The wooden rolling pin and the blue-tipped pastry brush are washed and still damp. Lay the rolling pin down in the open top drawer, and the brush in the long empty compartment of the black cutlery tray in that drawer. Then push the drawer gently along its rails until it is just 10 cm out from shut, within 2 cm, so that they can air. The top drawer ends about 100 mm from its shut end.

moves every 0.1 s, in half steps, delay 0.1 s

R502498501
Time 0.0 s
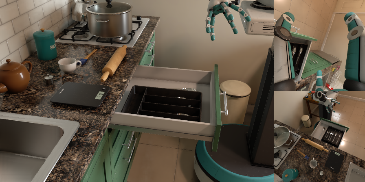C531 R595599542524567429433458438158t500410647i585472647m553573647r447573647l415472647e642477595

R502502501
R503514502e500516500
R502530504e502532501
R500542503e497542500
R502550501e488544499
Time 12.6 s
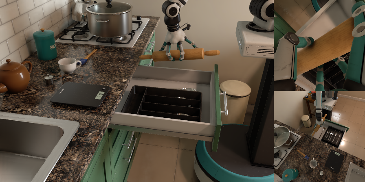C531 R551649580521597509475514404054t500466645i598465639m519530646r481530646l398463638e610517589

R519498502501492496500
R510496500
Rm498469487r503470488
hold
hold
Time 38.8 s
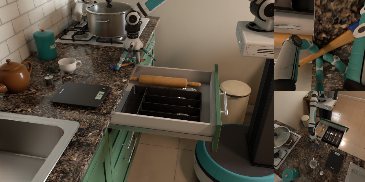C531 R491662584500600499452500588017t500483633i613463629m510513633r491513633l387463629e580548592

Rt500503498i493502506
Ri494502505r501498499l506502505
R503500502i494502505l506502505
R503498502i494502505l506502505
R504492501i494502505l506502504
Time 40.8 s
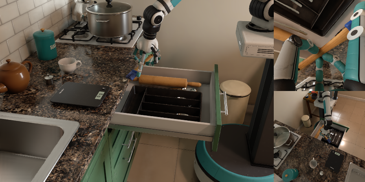C531 R504647551483597517416477550016t500484632i601467639m509513633r491513632l407470643e596532573

R484526445511470509500
R486532456511472509500
R492532468509476507500
R494528478506480505500t500502499m498496497r500498500
R499520489505486504500
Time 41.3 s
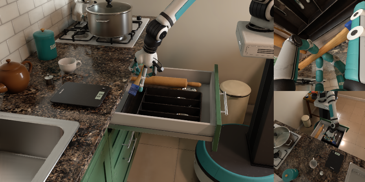C531 R500655537471593521409467523016t500484632i601467639m509512633r491513632l407470643e593540564

R501512496503492502500
R503504500500496503500
hold
hold
hold
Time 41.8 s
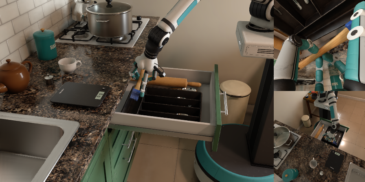C531 R499659535468592521408464515016t500484632i601467639m509512632r490513632l407470643e593541562

hold
R502502504501500498500
R502508507502500497500
R501518511506500495500
R501526516508498493500
R499536517509498492500
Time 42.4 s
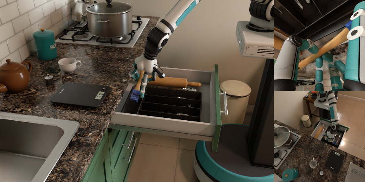C531 R499661537470592524407466514016t500484632i601467639m509512632r490513632l407470643e591544562

R500542520509498492500
R501542516508500493500
R502538514506500495500
R503536510
R502532504
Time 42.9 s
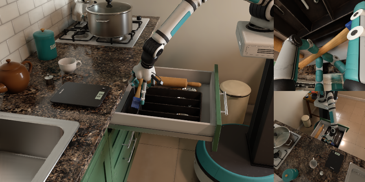C531 R499672541476592530405472511016t500484632i601467639m509512632r490513632l407470643e586553560

R502526501
R503524502
R503522502
R502520501m500497498r500498498
R502516501
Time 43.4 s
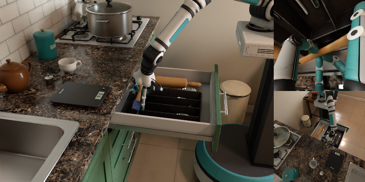C531 R499680541476592531405472510016t500484632i601467639m508512632r490513633l407470643e584558559

R502510501500500500500
R503506500
R503504500
hold
hold
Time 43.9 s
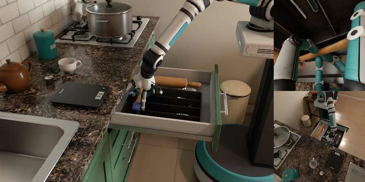C531 R499684541477592531405472510016t500484632i601467639m508512632r490513632l407470643e583560559

hold
Rt500502499m500499499r500499499
Rt500500499i501500500m500499500r500499500
Rt500499500m500501500r500501500
Rt500499500m501501500r499501500
Rm500500499
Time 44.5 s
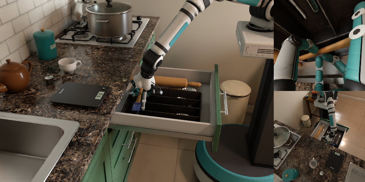C531 R499684541477592531405472510017t500483632i601467639m509513632r490513632l407470643e583560559

Rt500498500i502499498m502502500r499502500l495498498
Rt500495500i507498495m504504500r497504500l488496493
Rt500496500i509497493m504505501l486495490
Ri508497493l488496491
Ri505498495l491497493
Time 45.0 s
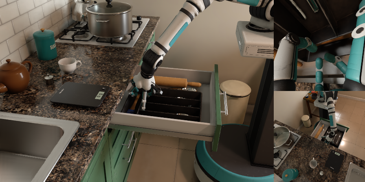C531 R499684541476592531405472510026t500478632i609465633m512517632r487517632l395466636e583560559

Rl494498495
Ri504499496
Ri504499496
Rl497499497
hold
R503494502
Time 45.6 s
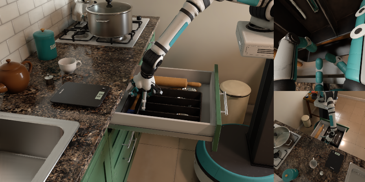C531 R499684541476592531405472510028t500478632i609465633m513518632r487517632l390464632e583560559

R503490502
R502482501
R502474501
R502460501
R504444501
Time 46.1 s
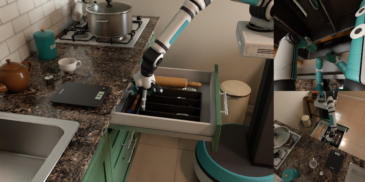C531 R499680541476592531405472510028t500478632i609465633m513518632r487517632l388464630e584558559

R515434497502502501500t500499500r500501500
R527430488503504502500
R542434479504506505500t500496500m502503500r498503500
R558440471505506506500t500495500m503504500r497504500
R572450462505506509500t500497500m502503500r498503500
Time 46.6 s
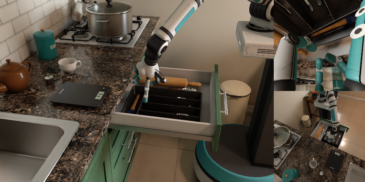C531 R504664539475591533405470512030t500477632i609465633m513518632r487519632l388464630e591546559

R581460454505504509500t500496500m503504500r497504500
R585470449505502509500t500498500m502502500
R587476446505498509500t500495501m503504501r497504501
R588478444504496508500t500498500m501502500r499502500
R588480444504494508500t500495502m503504502r497504502
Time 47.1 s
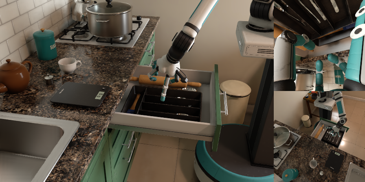C531 R525654526468587538409461512042t500471632i609465633m517523633r483524632l388464630e605535554

R587484446503494510500t500498500m501502500r499502500
R588486444503492510500t500495504m503504504r497504504
R588490444501492508500t500498503m502502503r498502503
R588492444500490510500t500496505m504505506r497504506
R589496447499490512500t500499502m501502502r499501502
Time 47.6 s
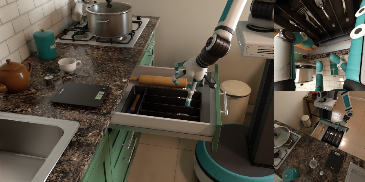C531 R548650510458583537412452506054t500465636i609465633m520528636r480528635l388464630e619529547

R590498446499490512500t500497504m502503505r498503505
R589504447499490512500t500499501m500501501r500501501
R589508447497490513500t500495505m502503505r498503505
R588514449495490514500t500498501m501501501r499501501
R586520450495490514500t500496505m503503505r497503505
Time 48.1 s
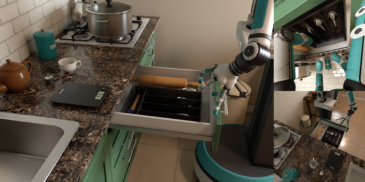C531 R571651495445577532418442498062t500462641i609465633m523532641r477532641l388464630e633528540

R584530454493490515500t500499501m501501501r499501501
R581540454492492517500t500495504m502503504r498503504
R573552461491496518500t500498501m500501501r500501501
R561564466488498519500t500495502m502503502r498503502
R544574476485502519500t500498501l499500499
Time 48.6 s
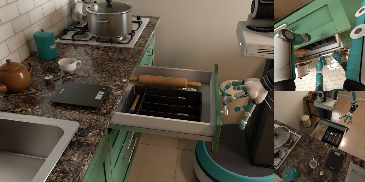C531 R593660482431569523429430496072t500456646i609465633m526535646r474535645l388464630e646536530

R527582485485504519500t500495501m503504501r497504501
R512580491485506516500t500499500m501501500r499501500
R501570498487506513500t500496500m503503500r497503500l498499498
R495552504490506510500t500494500m504505500r496505500
R494534505494504505500t500491500m506508500r494508500
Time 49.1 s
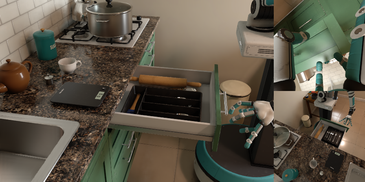C531 R600681477422559518441420508079t500452646i609465633m528538647r472538646l389464631e652555517

R493518502496502502500t500489500m507509500r494509500l500500499
Rt500489500m507510500r493510500
R498500503t500489500m507510500r493510500
Rt500490500m506509500r494509500l496499497
Rr496506500l496499496
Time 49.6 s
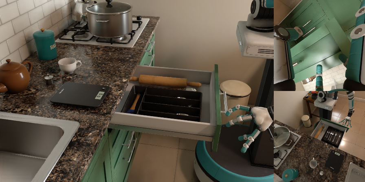C531 R599686478420558518444418512110t500437647i609465633m537551647r463551646l391464632e651560515

hold
Rl499500499
R498498503
R496498502
hold
